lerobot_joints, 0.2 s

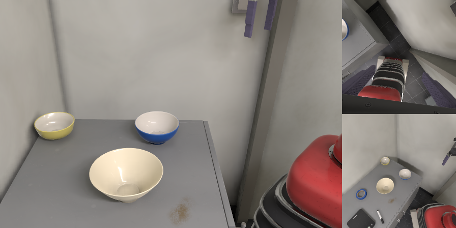R joints 8 0 97 0 83 -8, 459 -63 333, 0 0 -100, 0 -100 0, 128. Camera -58 963 626, 57 -64 -51, -73 -68 3
{"j1.pos": 8.2, "j2.pos": -0.1, "j3.pos": 97.4, "j4.pos": 0.0, "j5.pos": 82.7, "j6.pos": -8.2, "grip.pos": 100}

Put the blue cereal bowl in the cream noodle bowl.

{"j1.pos": 8.2, "j2.pos": 0.0, "j3.pos": 97.3, "j4.pos": 0.0, "j5.pos": 82.7, "j6.pos": -8.2, "grip.pos": 69}
